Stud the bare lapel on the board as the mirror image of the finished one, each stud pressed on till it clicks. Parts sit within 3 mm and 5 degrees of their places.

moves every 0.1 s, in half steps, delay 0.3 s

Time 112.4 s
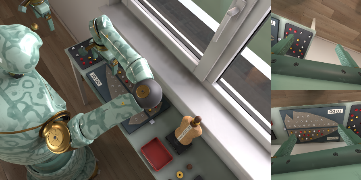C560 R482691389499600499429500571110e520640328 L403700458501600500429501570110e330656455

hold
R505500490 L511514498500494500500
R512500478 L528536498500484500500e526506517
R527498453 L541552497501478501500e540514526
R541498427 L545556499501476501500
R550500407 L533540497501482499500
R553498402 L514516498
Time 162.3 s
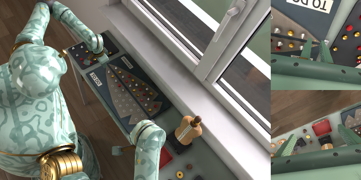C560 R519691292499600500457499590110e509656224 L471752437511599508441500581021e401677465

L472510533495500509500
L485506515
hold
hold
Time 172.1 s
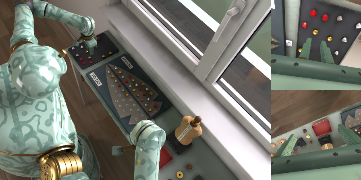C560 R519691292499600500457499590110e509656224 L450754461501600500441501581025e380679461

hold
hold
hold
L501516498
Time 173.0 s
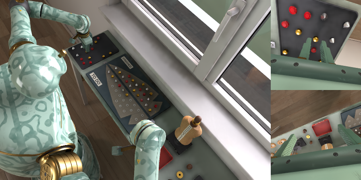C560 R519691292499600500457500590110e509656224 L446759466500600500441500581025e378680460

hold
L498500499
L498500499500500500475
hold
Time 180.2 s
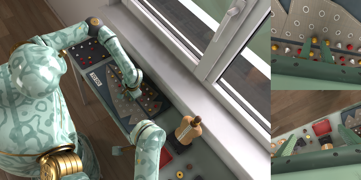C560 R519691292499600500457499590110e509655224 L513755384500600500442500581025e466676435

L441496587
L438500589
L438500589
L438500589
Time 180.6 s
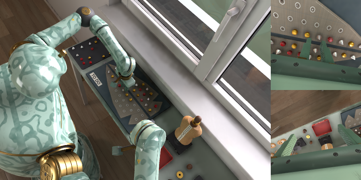C560 R519691292499600500457499590110e509656224 L504751397501600500442501581025e457674445

L439500590
L439500590501500503500
L439500590
L438500589
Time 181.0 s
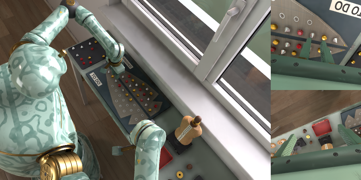C560 R519691292499600500457499590110e509656224 L491752417501600500442501581025e437674458

L438500589
L439500587
L440500588
L440504588
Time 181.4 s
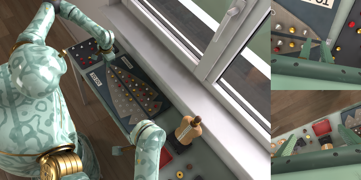C560 R519691292499600500457499590110e509656224 L476752439501600500442501581025e411676465

L439508587
L439512586501498503500
L445516580
L460514560
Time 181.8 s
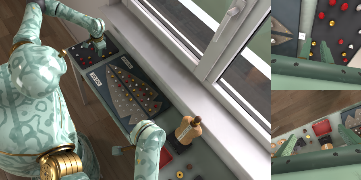C560 R519691292499600500457499590110e509656224 L465752457501600500442501581025e397677465

L474510536
L489504517
L497500505
L500498500500500500500
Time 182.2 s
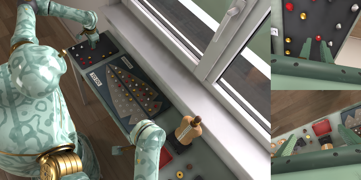C560 R519691292499600500457499590110e509656224 L454756472500600500441500581025e385679463

hold
L500502500
L501516498
L501530498
L499534497
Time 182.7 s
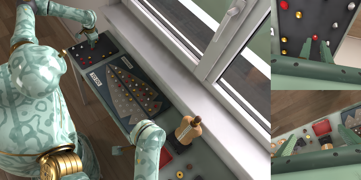C560 R519691292499600500457500590110e509655224 L454756473500600500441500581025e385679463

L498530499
L498520499
L500508500
L500502500
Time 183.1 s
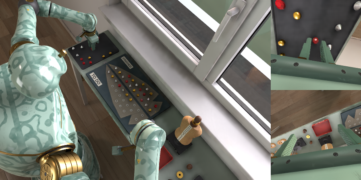C560 R519691292499600500457500590110e509655224 L454762473500600500441500581025e387680463

hold
hold
L498500499500500500475
hold
hold
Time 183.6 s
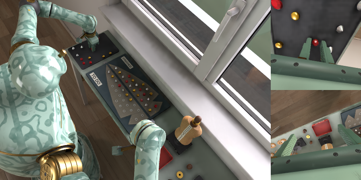C560 R519691292499600500457500590110e509655224 L454764473500600500441500581025e388681463

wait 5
L499498497
hold
hold
hold
L500486500
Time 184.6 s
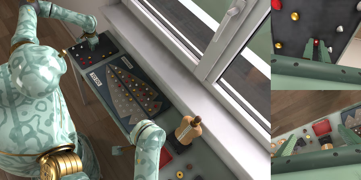C560 R519691292499600500457500590110e509655224 L454764473500600500441500581014e388681463

L501472498
L505460491
L514452482
L528456458
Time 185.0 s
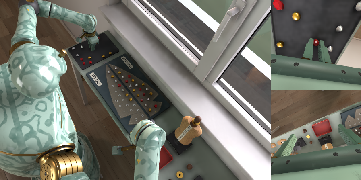C560 R519691292499600500457500590110e509655224 L454761473500600500441500581014e387680463

L545466436e534484509
L555482420
L560494412
L562500408
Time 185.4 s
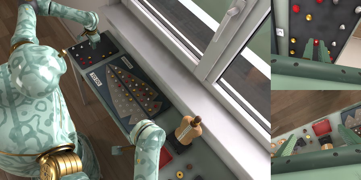C560 R519691292499600500457500590110e509656224 L460752464500600500441500581014e390678464

L562498408499500497500
L562498408
L562500408
L562500408e597488483
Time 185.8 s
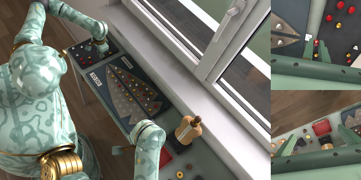C560 R519691292499600500457500590110e509656224 L473751444499600500441500581014e407676465

L562498408
L563498409501502498500
L562500408
L562498408
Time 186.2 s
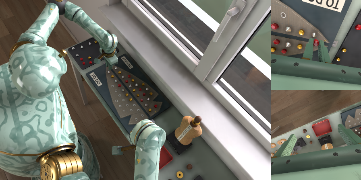C560 R519691292499600500457500590110e509655224 L486751424499600500441500581014e428674461

L562498408
L561498410
L561500410
L562504408
